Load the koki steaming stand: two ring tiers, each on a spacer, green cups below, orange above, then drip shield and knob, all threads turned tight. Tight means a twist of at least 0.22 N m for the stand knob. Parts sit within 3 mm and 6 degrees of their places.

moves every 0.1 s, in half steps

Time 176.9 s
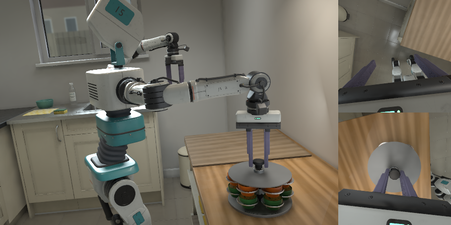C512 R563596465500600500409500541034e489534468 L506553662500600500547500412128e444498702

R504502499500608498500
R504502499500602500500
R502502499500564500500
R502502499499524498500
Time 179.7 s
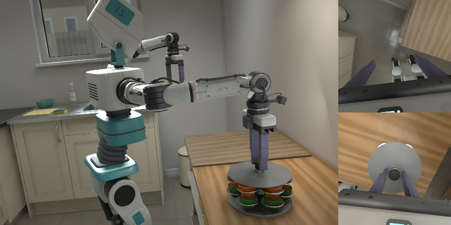C512 R564597465500600500526500403045e489534468 L506553662500600500547500412128e444498702

R500500500500392500500
R500500500500394500500
R500500500500394500500
R500500500500392500500
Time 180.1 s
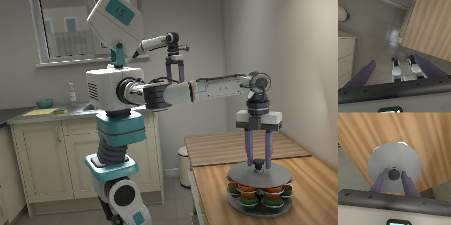C512 R563597465500600500588500452045e489533468 L506553662500600500547500412128e444498702

R500500500500392500500e496506499
R500500500500392498500
R500500500500392500500
R500500500500394500500
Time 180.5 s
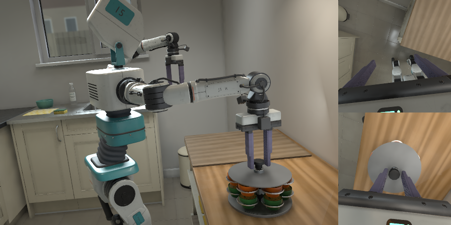C512 R563597465500600500595500530045e489534468 L506553662500600500547500412128e444498702

R502500500500394500500
R500500500500392500500
R500500500500400500500
R500500500500438498500
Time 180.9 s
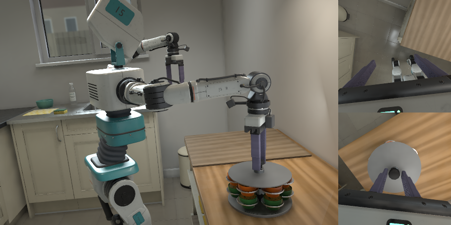C512 R564596465500600500550500587045e489534468 L506553662500600500547500412128e444498702

R500500500500478498500
hold
R500500500500500500480
hold
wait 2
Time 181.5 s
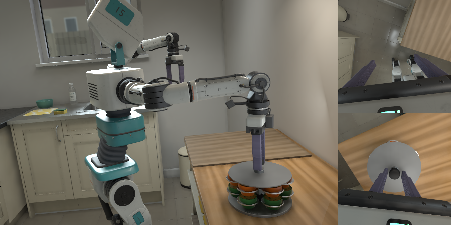C512 R564596465500600500546500589040e488534468 L506553662500600500547500412128e444498702

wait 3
R500500502500500500500
hold
hold
R501500502500544500500
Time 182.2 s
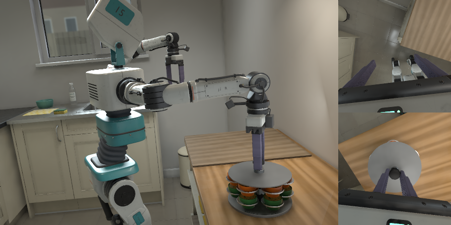C512 R563596465500600500547500589034e488534468 L506553662500600500547500412128e444498702

R501500502500590500500e500504500
R501500502500608500500
R501500502502604500500
R501500502502578500500
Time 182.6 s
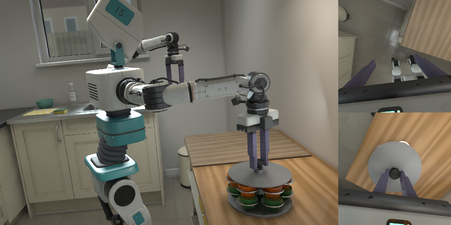C512 R563597465500600500593500537034e488534468 L506553662500600500547500412128e444498702

R501500502500552500500
R503500503500540500500
R503500503500536500500
R503500503500536500500
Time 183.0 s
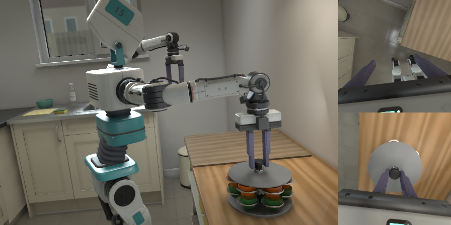C512 R563597465500600500600500507034e488533468 L506553662500600500547500412128e444498702

R503500503500536500500
R503500503502536500500
R503500503502536500500
R503500503500538500500
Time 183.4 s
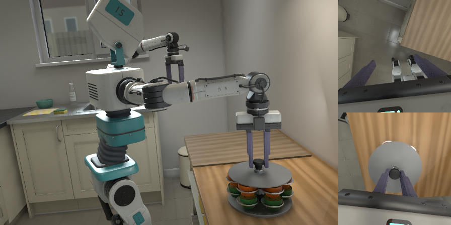C512 R563597465500600500598500478034e488533468 L506553662500600500547500412128e444498702

R505500503500538500500
R505500503500536500500e502508500
R505500503502540499500
R505500503502566499500
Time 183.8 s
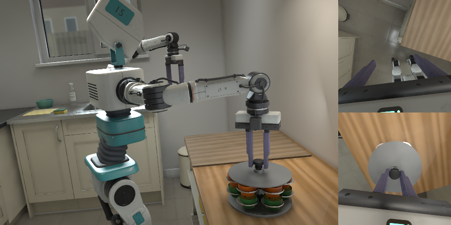C512 R563597465500600500587500451034e488534468 L506553662500600500547500412128e444498702

R505500503500588498500
R505500503500576498500
R505500503500552498500
R508500502500540498500
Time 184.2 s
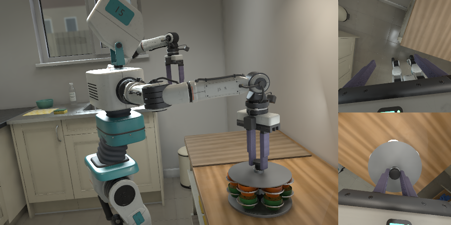C512 R563597465500600500551500414034e488534468 L506553662500600500547500412128e444498702

R508500502500538498500
R502500500500496500500
hold
hold
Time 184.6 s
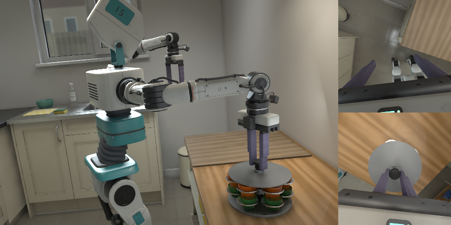C512 R563597465499600500547500412034e488533468 L506553662500600500547500412128e444498702

hold
hold
R502500500500514498500
R502500500500528498500
R502500500500534498500
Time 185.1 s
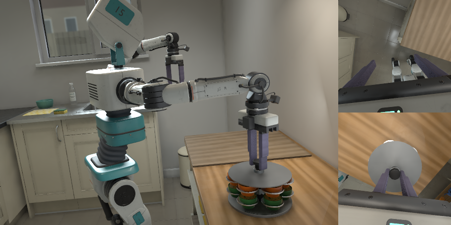C512 R563597465500600500541500409034e488533468 L506553662500600500547500412128e444498702

R502500500500538498500
R502500500500550498500
R502500500500562500500
R501500502500568500500
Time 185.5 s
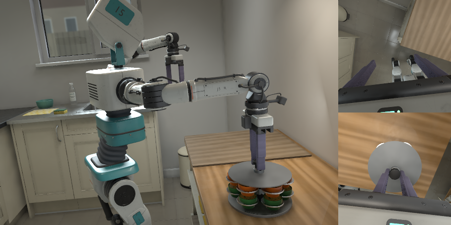C512 R563597465500600500502500400034e488533468 L506553662500600500547500412128e444498702

R501500502500570500500
R502500500500570500500
R502500500500570500500
R502500500500570498500
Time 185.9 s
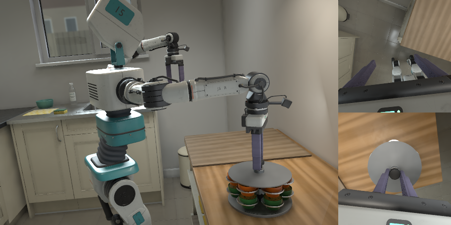C512 R563597465500600500452500412034e488533468 L506553662500600500547500412128e444498702

R502500500500570498500
R502500500500570500500e500506500
R502500500502570500500
R502500500502568500500
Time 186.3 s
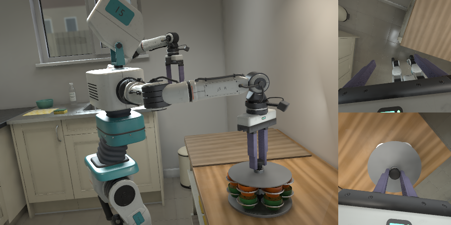C512 R563597465500600500418500443034e488533468 L506553662500600500547500412128e444498702

R502500500500568500500
R502500500500570500500
R502500500500570500500
R502500500500570500500
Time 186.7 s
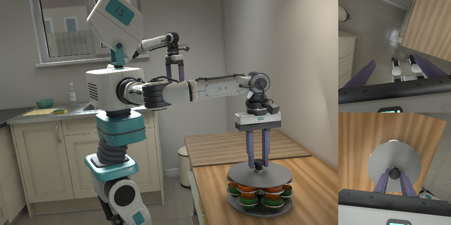C512 R563597466500600500400500498034e488533468 L506553662500600500547500412128e444498702

R502500500500570500500
R502500500500570500500
R502500500500570500500
R502500500500570500500
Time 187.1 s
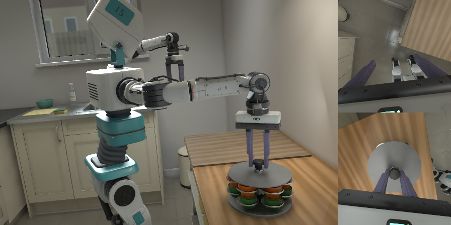C512 R563597465500600500413500549034e488532468 L506553662500600500547500412128e444498702

R502500500500568500500e498504500
R502500500500568500500
R502500500500564500500
R500500500500542500500
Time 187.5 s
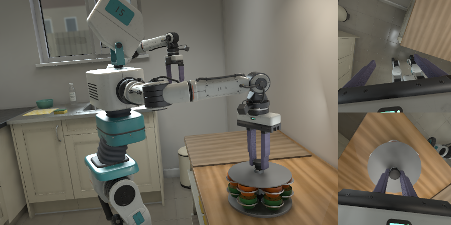C512 R563597465500600500442500582034e488533468 L506553662500600500547500412128e444498702

hold
hold
hold
R500500500500500500511
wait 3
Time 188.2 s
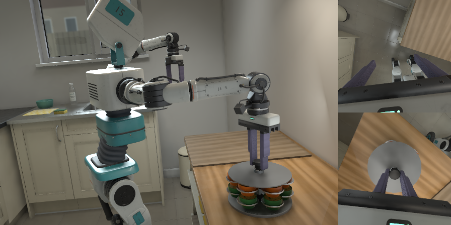C512 R563597465500600500453500588034e488533468 L506553662500600500547500412128e444498702

hold
hold
R500500500500476500500
R500500500500432500500
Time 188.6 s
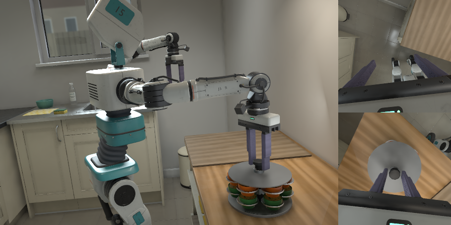C512 R563597465500600500447500585045e488533468 L506553662500600500547500412128e444498702

R500500500500402500500
R500500500500394500500
R500500500500394500500
R500500500500394500500e498506500
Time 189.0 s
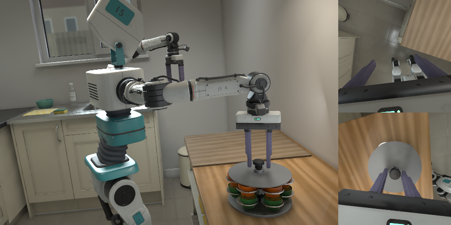C512 R564597465500600500403500525045e488532468 L506553662500600500547500412128e444498702

R500500500500392500500
R500500500500392500500
R498500500500392500500
R498500500500392500500
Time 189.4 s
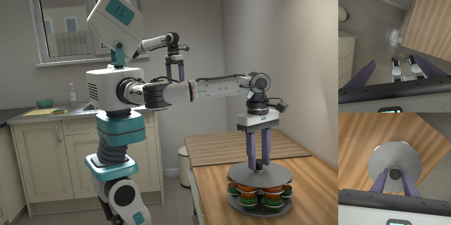C512 R563597465500600500410500456045e488533468 L506553662500600500547500412128e444498702

R500500500498392500500
R500500500498394500500
R500500500500394500500
R500500498500392500500e498506500
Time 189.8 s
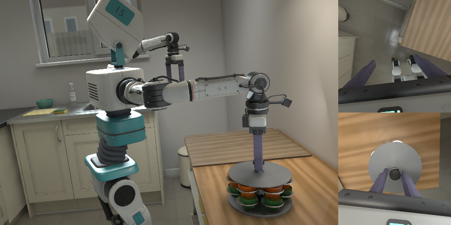C512 R563597465500600500479500402045e488533468 L506553662500600500547500412128e444498702

R500500498500392500500
R500500500500394500500
R500500500500394500500
R500500500500392500500
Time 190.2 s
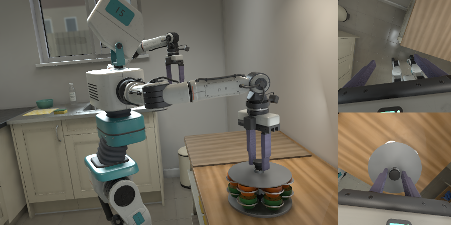C512 R563597465500600500556500417045e488533468 L506553662500600500547500412128e444498702

R500500500498392500500
R500500500498392500500
R500500500500392500500
R500500500500394500500
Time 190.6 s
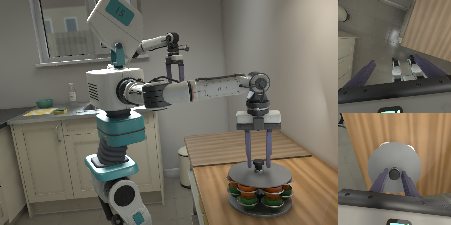C512 R563597465500600500596500474045e488533468 L506553662500600500547500412128e444498702

R500500500500394500500e496506499
R500500500500392500500
R500500500500392500500
R498500500500392500500
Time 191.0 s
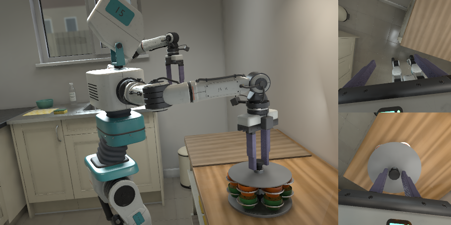C512 R563597465500600500580500559045e488534468 L506553662500600500547500412128e444498702

R500500500500416498500
R500500500500460498500
hold
hold
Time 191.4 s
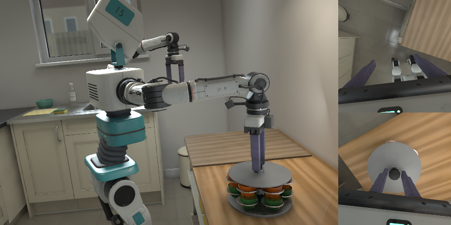C512 R563597465501600500552499585045e488533468 L506553662500600500547500412128e444498702

R500500500500500500480
hold
hold
hold
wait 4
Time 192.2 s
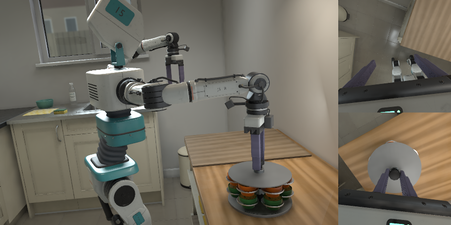C512 R563597465500600500552500585034e488533468 L506553662500600500547500412128e444498702

R502500500500546500500
R502500500500590500500
R502500500500606500500
R502500500500608500500e504506499
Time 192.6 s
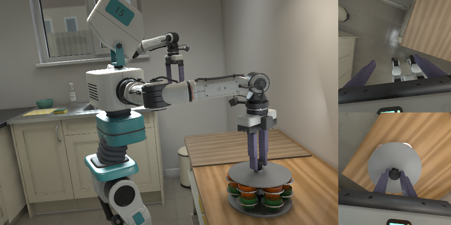C512 R563597465500600500588500547034e488533468 L506553662500600500547500412128e444498702

R502500500500608500500
R502500500502606500500
R500500500502606500500
R502500500500608500500
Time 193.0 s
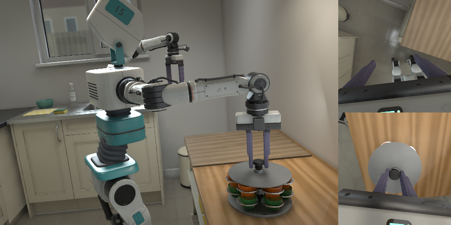C512 R563597465500600500595500470034e488533468 L506553662500600500547500412128e444498702

R502500500500608500500
R502500500500608500500
R502500500502608500500
R502500500502608500500
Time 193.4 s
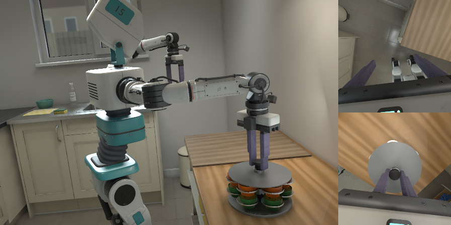C512 R563597465500600500553500415034e488533468 L506553662500600500547500412128e444498702

R500500500502608500500e500506500
R502500500502608500500
R502500500502608500500
R502500500502608499500
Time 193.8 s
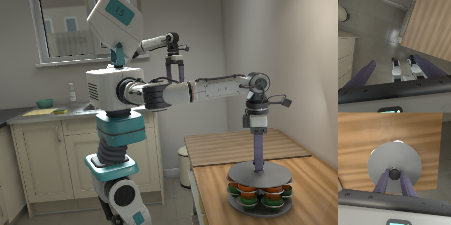C512 R563597465500600500465499406034e488533468 L506553662500600500547500412128e444498702

R502500500500606498500
R502500500502606499500
R502500500502608499500
R502500500500608498500
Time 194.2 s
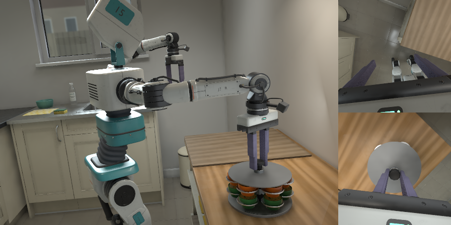C512 R563597465500600500408500460034e488533468 L506553662500600500547500412128e444498702

R502500500500608498500
R502500500500608498500e500506498
R502500500500608498500
R502500500500608498500
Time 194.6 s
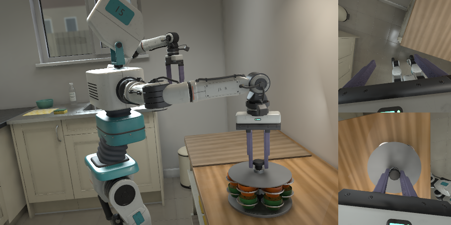C512 R563597465500600500408500539034e488533468 L506553662500600500547500412128e444498702

R502500500500606498500
R502500500500600498500
R502500500500564500500
hold
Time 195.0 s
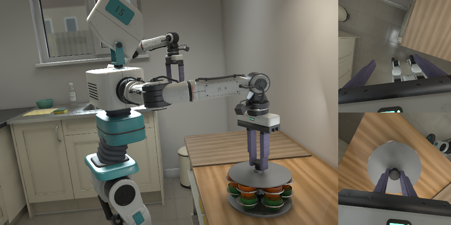C512 R563597465500600500452500588034e488533468 L506553662500600500547500412128e444498702

hold
hold
R502500500500500498511
hold
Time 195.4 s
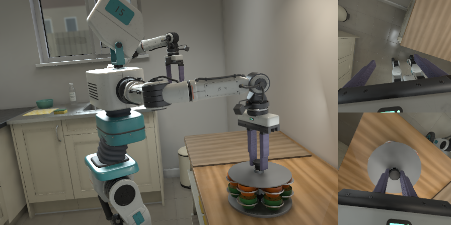C512 R563597465500600500453500588034e488533468 L506553662500600500547500412128e444498702

hold
R502500500500498500500
hold
hold
